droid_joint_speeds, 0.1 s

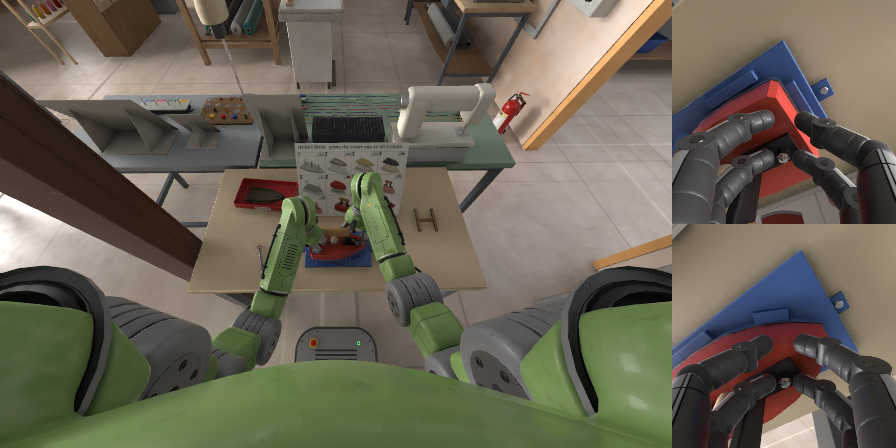R joints -15 -8 54 53 138 130 -89, 471 -71 89, -10 6 -99, -54 -84 0, 15, tips 18 -16 147, 18 16 147, -18 15 146, -18 -15 146. L joints -17 -9 23 97 134 131 27, 442 82 89, 10 -6 -99, 54 84 1, 15, tips 18 15 146, 18 -16 147, -18 -16 146, -18 15 146. Torso joints 848. Base. Head 0 60. Camera 100 0 827, 50 0 -87, 0 -100 0

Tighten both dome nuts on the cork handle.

[0.00, 0.01, 0.00, -0.01, 0.02, 0.01, -0.02, 0.88, 0.000, 0.000, 0.000, 0.000, 0.000, 0.000, 0.000, 0.000, 0.000, 0.000, 0.000, 0.000, 0.00, -0.02, 0.02, 0.01, -0.01, 0.02, -0.02, 0.88, 0.000, 0.000, 0.000, 0.000, 0.000, 0.000, 0.000, 0.000, 0.000, 0.000, 0.000, 0.000, 0.000, 0.000, 0.000, 0.00, 0.00, 0.00]
